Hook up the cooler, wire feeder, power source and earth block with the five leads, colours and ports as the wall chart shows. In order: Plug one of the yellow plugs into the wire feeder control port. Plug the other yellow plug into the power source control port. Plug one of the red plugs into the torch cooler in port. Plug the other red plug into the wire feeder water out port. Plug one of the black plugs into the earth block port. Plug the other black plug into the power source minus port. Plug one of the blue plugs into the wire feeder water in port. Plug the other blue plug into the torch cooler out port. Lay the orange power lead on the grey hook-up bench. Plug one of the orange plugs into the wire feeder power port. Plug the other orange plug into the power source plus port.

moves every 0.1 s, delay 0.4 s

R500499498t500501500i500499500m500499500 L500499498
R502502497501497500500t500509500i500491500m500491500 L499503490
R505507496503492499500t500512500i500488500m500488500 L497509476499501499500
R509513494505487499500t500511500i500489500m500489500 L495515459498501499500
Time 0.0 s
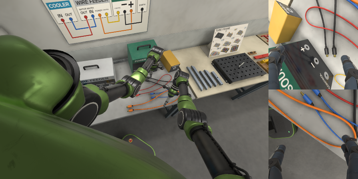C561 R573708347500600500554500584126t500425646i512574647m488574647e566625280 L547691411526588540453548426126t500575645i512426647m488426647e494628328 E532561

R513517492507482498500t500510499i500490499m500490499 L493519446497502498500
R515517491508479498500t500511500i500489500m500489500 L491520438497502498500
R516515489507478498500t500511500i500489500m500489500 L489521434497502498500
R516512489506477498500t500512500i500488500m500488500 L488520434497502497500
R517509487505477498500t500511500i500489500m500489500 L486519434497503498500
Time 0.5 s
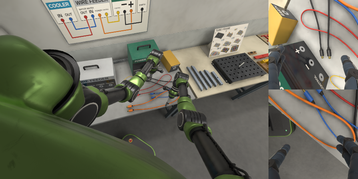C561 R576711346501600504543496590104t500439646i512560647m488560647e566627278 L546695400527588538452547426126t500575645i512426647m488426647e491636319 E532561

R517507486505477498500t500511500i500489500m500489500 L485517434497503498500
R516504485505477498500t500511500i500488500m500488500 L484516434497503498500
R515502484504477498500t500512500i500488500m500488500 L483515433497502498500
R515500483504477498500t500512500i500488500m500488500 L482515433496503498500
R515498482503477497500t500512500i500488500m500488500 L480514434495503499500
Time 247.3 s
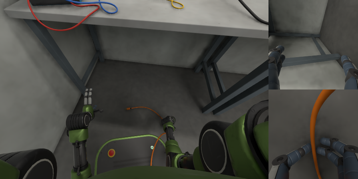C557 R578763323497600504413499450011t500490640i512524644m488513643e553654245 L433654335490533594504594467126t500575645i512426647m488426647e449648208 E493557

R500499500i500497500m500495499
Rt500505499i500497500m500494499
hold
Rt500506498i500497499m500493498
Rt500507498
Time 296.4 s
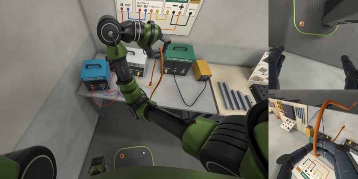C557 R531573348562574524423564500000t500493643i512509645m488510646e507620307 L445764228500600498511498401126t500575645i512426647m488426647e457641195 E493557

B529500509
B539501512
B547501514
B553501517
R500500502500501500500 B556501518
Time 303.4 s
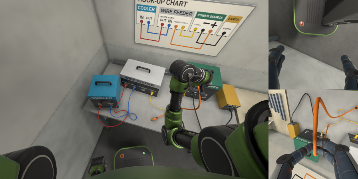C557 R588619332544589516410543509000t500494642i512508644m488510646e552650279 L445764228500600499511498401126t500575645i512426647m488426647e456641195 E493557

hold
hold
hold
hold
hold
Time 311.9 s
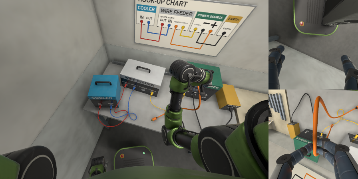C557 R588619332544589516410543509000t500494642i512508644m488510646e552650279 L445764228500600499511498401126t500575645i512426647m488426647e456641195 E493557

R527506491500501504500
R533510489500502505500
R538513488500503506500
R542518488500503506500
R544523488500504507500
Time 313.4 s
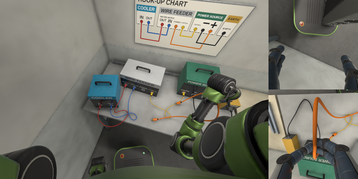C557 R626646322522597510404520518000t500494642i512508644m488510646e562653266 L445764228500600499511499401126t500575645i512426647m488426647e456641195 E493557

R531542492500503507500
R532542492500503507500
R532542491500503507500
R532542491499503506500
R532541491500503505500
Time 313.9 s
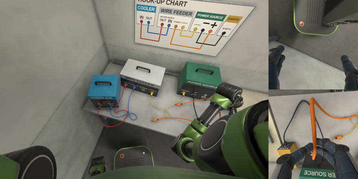C557 R640664319511599508403509523000t500494642i512508644m488510646e564653264 L445764228500600499511499401126t500575645i512426647m488426647e456641195 E493557

R532541490500502503500
R532540490
R532540489
R532540489
R533540489
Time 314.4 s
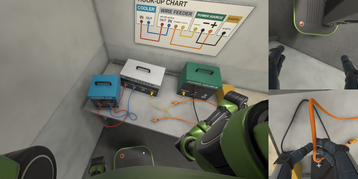C557 R652681315502600507404500527000t500494642i512508644m488510646e569652265 L445764228500600499511499401126t500575645i512426647m488426647e456641195 E493557

R532540489
R532540490
R531540490
R531541490
R529541491
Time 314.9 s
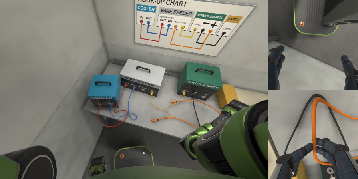C557 R666699311501600507404499527000t500494642i512508644m488510646e575651266 L445764228500600499511499401126t500575645i512426647m488426647e456641195 E493557

R526540492
R522536493
R518533495
R513528497
R509523497
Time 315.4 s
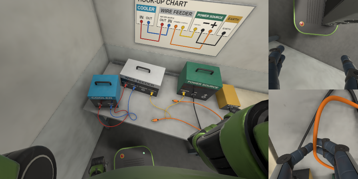C557 R681718307501600507404499527000t500494642i512508644m488510646e587646270 L444764228500600499511499401126t500575645i512426647m488426647e456641195 E493557

R504514498
hold
hold
hold
R502498495500498500500
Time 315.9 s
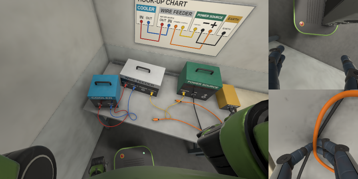C557 R687730305502600507404500527000t500494642i512508644m488510646e596641273 L444764228500600499511499401126t500575645i512426647m488426647e456641195 E493557

R504496490499496500500
R507494484499494500500
R508493480499492500500
R510493477500491500500
R510494476500490500500
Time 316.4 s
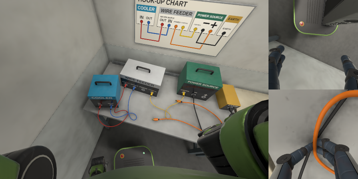C557 R688730304502600507403500525000t500494642i512508644m488510646e596641272 L445764228500600499511499401126t500575645i512426647m488426647e456641195 E493557

R511497476500490499500
R510500477500490499500
R509502480500492499500
R508502483500493500500
R505501489
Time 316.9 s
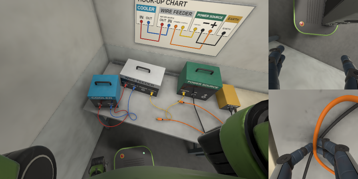C557 R691728295501600507401500512000t500494642i512508644m488510646e597642268 L444764228500600499511499401126t500575645i512426647m488426647e456641195 E493557

hold
hold
hold
hold
hold
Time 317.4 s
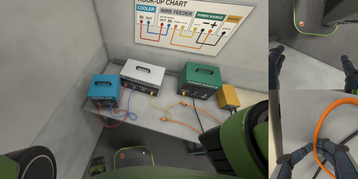C557 R694729289500600507400500503000t500494642i512508644m488510646e599641265 L444764228500600499511499401126t500575645i512426647m488426647e456641195 E493557

R498499500
hold
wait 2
R499501500t500512495i500492497m500487495
R499503500t500516492i500489495m500484493
Rt500508495i500495497m500491495
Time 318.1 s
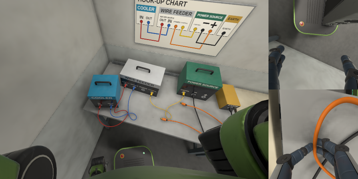C557 R694729289500600507400500503000t500494642i512508644m488510646e599641265 L444764228500600499511499401126t500575645i512426647m488426647e456641195 E493557

Rt500492501i500507501m500504499
Rt500482503i500515502m500513501
Rt500480504i500516503m500514502
R499499500m500512502
Rt500494501i500505501m500505501
Rm500501500
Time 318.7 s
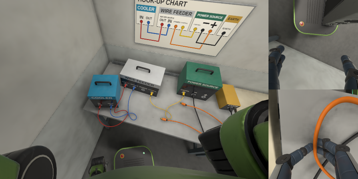C557 R694730289500600507400500503002t500492642i512510644m488511645e599641265 L444764228500600499511499401126t500575645i512426647m488426647e456641195 E493557

hold
hold
R499486500t500501500
R498471500
R493456502
R485450503
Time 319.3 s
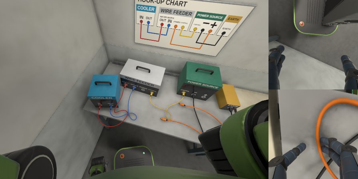C557 R694730289500600507400500503032t500475646i512524647m488524647e599641265 L444764228500600499511499401126t500575645i512426647m488426647e456641195 E493557

R471454506
R457465508
R445479510
R439489510
R437496510
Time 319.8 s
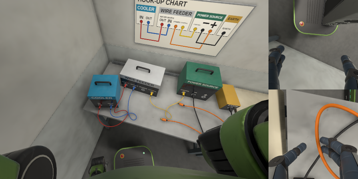C557 R692716290501600507400501503031t500476646i512524647m488524647e593644264 L444764228500600499511499401126t500575645i512426647m488426647e456641195 E493557

R437499510
R439500510
R443500509
R451500507
R461500505
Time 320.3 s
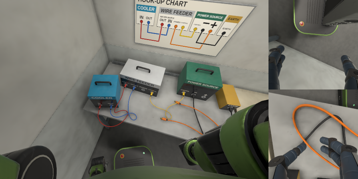C557 R669709294501600507400501503031t500476646i512524647m488524647e573652260 L445764228500600499511499401126t500575645i512426647m488426647e456641195 E493557

R476499504
hold
hold
hold
R500500500
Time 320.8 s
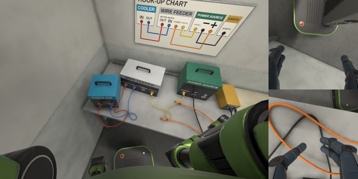C557 R647709298501600507400501503031t500476646i512524647m488524647e554654253 L445764228500600499511499401126t500575645i512426647m488426647e456641195 E493557

hold
hold
hold
B497494505
B493484515
B488472526
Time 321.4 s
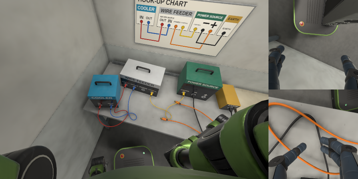C557 R646709298500600507400500503031t500476646i512524647m488524647e553654253 L445764228500600499511499401126t500575645i512426647m488426647e456641195 E493557

B484461535
B480452543
B478445549
B476441553
R499500500 B476439555
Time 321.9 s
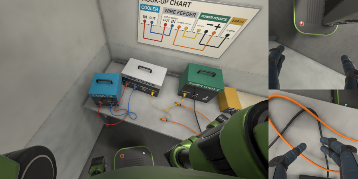C557 R648708297501600507400501503031t500476646i512524647m488524647e554654252 L446765228501600498511498401126t500575645i512426647m488426647e456641196 E493557

B477440554
B478443551
B479449546
B482457540
B486467531
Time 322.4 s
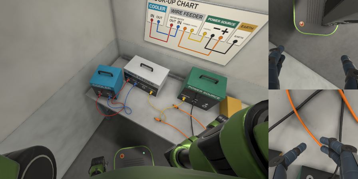C557 R646709298500600507400500503031t500476646i512524647m488524647e553654254 L444764229500600499511499401126t500575645i512426647m488426647e456641196 E493557

B491478520
B496490509
hold
hold
hold
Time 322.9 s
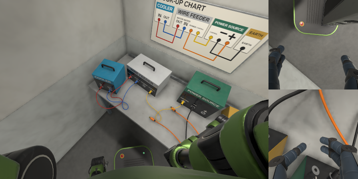C557 R645709298500600507400500503031t500476646i512524647m488524647e550654254 L443764229500600499511499401126t500575645i512426647m488426647e453641197 E493557

hold
hold
hold
hold
hold
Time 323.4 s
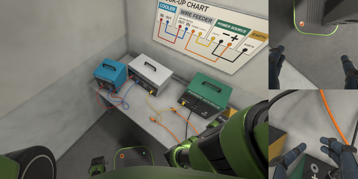C557 R647709298501600507400500503031t500476646i512524647m488524647e554654252 L445765228501600499511498401126t500575645i512426647m488426647e457641195 E493557

hold
R488499509500497500500
R478500518501493500500
R466501529501489500500
R459501535502486500500
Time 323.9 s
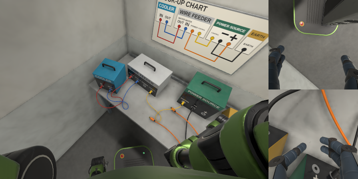C557 R646709298500600507400500503031t500476646i512524647m488524647e553654253 L444764228500600499511499401126t500575645i512426647m488426647e456641195 E493557

R455501539502485500500
R453501541502484501500
R452501541502484501500
R452501542503484501500
R452503541503484501500
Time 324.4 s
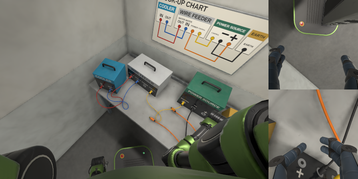C557 R635709308500600508400501490031t500476646i512524647m488524647e550654250 L445764228500600499511499401126t500575645i512426647m488426647e456641195 E493557

R452504541503484501500
R452507541502484502500
R453511541502484502500
R456515539502485502500
R459518536502486501500
